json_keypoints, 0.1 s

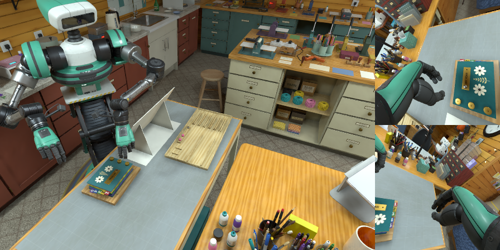R 551 -234 278, 25 3 -97, 95 17 25, 4, tips 15 37 124, 23 56 126, 6 56 126, -10 40 66, -21 39 60. L 556 8 201, -16 1 -99, -96 24 16, 25, tips 15 -27 124, 24 -67 125, 7 -67 125, -10 -40 66, -21 -39 59. Base. Camera 1383 -160 977, -67 41 -61, 52 86 1
{"right": {"points": [521.0, -237.0, 394.0, 540.1, -235.9, 274.9, 562.7, -231.8, 280.9], "thumb": [14.6, 37.3, 124.4], "index": [23.4, 55.8, 125.6], "middle": [6.2, 56.3, 125.6], "ring": [-9.9, 40.3, 66.1], "little": [-21.2, 39.2, 59.9]}, "left": {"points": [575.1, 7.0, 319.8, 534.2, 13.3, 204.9, 577.7, 2.3, 197.8], "thumb": [14.9, -26.8, 124.2], "index": [24.0, -67.1, 125.4], "middle": [6.8, -67.3, 124.8], "ring": [-9.8, -39.9, 66.2], "little": [-21.1, -39.1, 59.3]}, "base": [0.0, 0.0, 0.000]}

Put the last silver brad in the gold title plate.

{"right": {"points": [521.0, -237.0, 394.1, 540.1, -235.9, 275.0, 562.7, -231.9, 281.0], "thumb": [14.6, 37.1, 124.6], "index": [23.4, 55.1, 125.5], "middle": [6.2, 55.5, 125.5], "ring": [-10.0, 40.6, 65.7], "little": [-21.3, 39.3, 59.5]}, "left": {"points": [602.0, 49.8, 349.4, 549.8, 59.5, 239.4, 590.5, 42.3, 228.0], "thumb": [15.0, -27.1, 124.3], "index": [24.0, -67.2, 125.4], "middle": [6.7, -67.3, 124.8], "ring": [-9.9, -40.3, 65.8], "little": [-21.6, -39.1, 58.6]}, "base": [-0.1, 0.0, 0.000]}
